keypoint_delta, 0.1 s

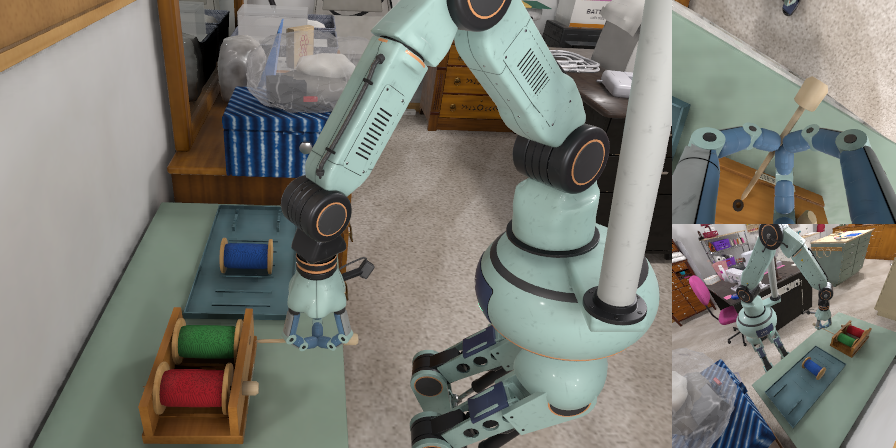R 0 602 610, 4 100 0, 3 0 -100, 3, tips 0 -12 132, 7 4 133, -7 4 133. Camera 659, 3 52 85, 100 -5 0

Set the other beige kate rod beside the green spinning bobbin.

R500500500498500495498500504t500502499i496498497m504498497
